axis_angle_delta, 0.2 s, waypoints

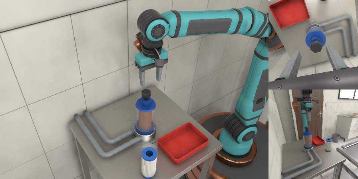R 604 -135 323, 0 0 -100, 100 -10 0, 58. Camera 1077 467 928, -42 -63 -65, -83 56 0

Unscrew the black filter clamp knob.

position: 0.3 -1.8 -1.3; rotation: -0.01 -0.02 -1.00 21.0
